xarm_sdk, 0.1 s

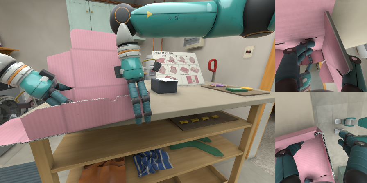R 459 -81 25, -8 -13 -99, -100 0 8, 93, tips 0 -55 146, 12 55 147, -12 54 147. L 549 97 29, 30 -72 -63, 95 19 23, 43, tips 0 33 145, 12 -23 144, -12 -31 147. Base. Head -13 15. Camera 192 -21 152, 95 -21 -25, -22 -98 0
right.set_servo_cartesian([459.1, -81.0, 24.9, 175.5, -7.4, -89.6])
right.set_gripper_position(626)
right.move_thumb(0.0, -55.5, 145.8)
right.move_index(11.5, 54.5, 146.9)
right.move_middle(-11.5, 54.3, 146.8)
left.set_servo_cartesian([549.3, 97.2, 28.7, 159.9, 47.9, 86.3])
left.set_gripper_position(291)
left.move_thumb(0.0, 32.9, 145.2)
left.move_index(11.5, -23.3, 144.3)
left.move_middle(-11.5, -31.4, 146.6)
base.move(0.0, 0.0, 0.0)
head.move(-12.5, 14.5)

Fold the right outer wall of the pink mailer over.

right.set_servo_cartesian([461.2, -92.3, 27.4, 175.6, -7.9, -90.6])
right.set_gripper_position(635)
right.move_thumb(0.0, -56.1, 145.7)
right.move_index(11.5, 54.9, 146.8)
right.move_middle(-11.5, 55.1, 146.7)
left.set_servo_cartesian([543.4, 108.5, -0.7, 161.7, 45.4, 87.2])
left.set_gripper_position(439)
left.move_thumb(0.0, 33.3, 145.6)
left.move_index(11.5, -67.8, 144.7)
left.move_middle(-11.5, -31.7, 146.6)
base.move(0.0, -0.1, 0.0)
